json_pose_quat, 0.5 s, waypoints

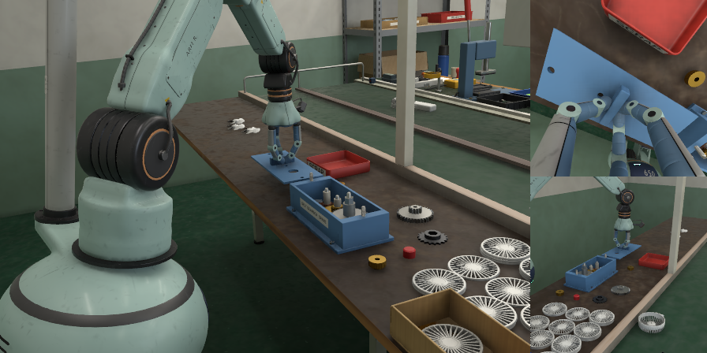R 440 246 69, 0 0 -100, -25 -97 0, 6, tips 0 -19 146, 3 4 145, -7 4 144. Camera -306 -776 466, 53 78 -33, 82 -58 -7
{"arm": {"position": [0.440, 0.246, 0.069], "rotation": [0.002, 0.992, -0.124, -0.001], "gripper": 0.006, "thumb": [0.000, -0.019, 0.146], "index": [0.003, 0.004, 0.145], "middle": [-0.007, 0.004, 0.144]}}

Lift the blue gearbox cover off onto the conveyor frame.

{"arm": {"position": [0.440, 0.246, 0.023], "rotation": [0.001, 0.992, -0.124, 0.000], "gripper": 0.023, "thumb": [0.000, 0.007, 0.131], "index": [-0.024, -0.014, 0.118], "middle": [0.021, -0.012, 0.120]}}
